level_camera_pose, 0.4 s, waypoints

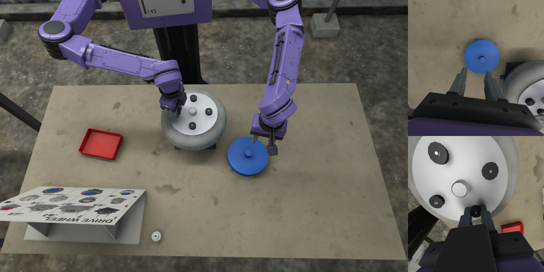R -129 791 468, 0 100 0, -32 0 -95, 24. L 165 756 331, 0 100 0, -97 0 25, 40. Base. Camera 957, -3 91 42, 100 3 0
R468698367500600500468500405024 L541689333500600500403500525040 B500500500

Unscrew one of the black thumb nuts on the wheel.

R469698367500600500568500427000 L542689333500600500403500525040
